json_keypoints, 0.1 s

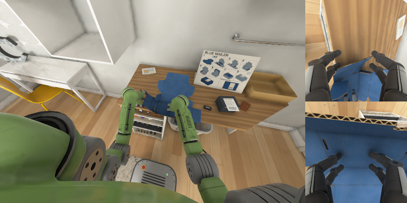R 561 -74 24, 41 4 -91, -7 100 1, 64, tips 18 -42 146, 18 38 145, -18 42 147, -18 -41 147. L 560 188 81, 56 -3 -83, 83 -4 56, 74, tips 18 45 147, 18 -45 147, -18 -48 147, -18 44 147. Base. Camera 100 -30 722, 57 17 -80, 24 -97 -3
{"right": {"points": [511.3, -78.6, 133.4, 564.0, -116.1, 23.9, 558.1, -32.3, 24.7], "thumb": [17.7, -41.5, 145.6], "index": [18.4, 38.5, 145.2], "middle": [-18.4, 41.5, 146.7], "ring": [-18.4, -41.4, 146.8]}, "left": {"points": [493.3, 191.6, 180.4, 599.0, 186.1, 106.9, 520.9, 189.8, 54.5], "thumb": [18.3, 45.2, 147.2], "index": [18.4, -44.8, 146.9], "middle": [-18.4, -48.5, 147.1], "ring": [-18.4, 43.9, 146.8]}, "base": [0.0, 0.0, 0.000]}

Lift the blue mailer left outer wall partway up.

{"right": {"points": [508.4, -79.2, 117.9, 560.4, -119.1, 8.3, 553.6, -31.9, 8.2], "thumb": [18.2, -42.2, 146.2], "index": [18.4, 41.3, 146.8], "middle": [-18.4, 41.1, 146.6], "ring": [-18.4, -41.8, 146.8]}, "left": {"points": [483.6, 180.9, 194.8, 582.9, 176.2, 119.1, 527.0, 179.0, 77.6], "thumb": [18.3, 35.4, 146.1], "index": [18.4, -30.7, 145.9], "middle": [-18.4, -33.3, 146.2], "ring": [-18.4, 29.2, 145.8]}, "base": [-0.1, 0.1, 0.000]}
